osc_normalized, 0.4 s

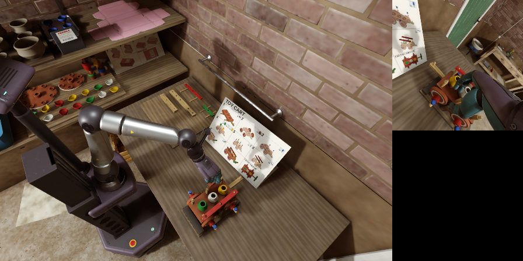R 434 -342 1008, 0 -1 -100, 27 -96 1, 34, tips 15 22 124, 24 71 125, 6 71 126, -10 40 66, -21 39 60. Base. Camera 169 -610 1865, 34 48 -81, 81 -58 -1

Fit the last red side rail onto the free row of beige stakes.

[0.295, 0.517, -0.111, -0.006, 0.003, 0.263, 0.30, 0.000, 0.000, 0.000, 0.000, 0.000, 0.000, 0.000, 0.000, 0.000, 0.000, 0.000, 0.000, 0.000, 0.000, 0.000, 0.000, 0.000, 0.000]
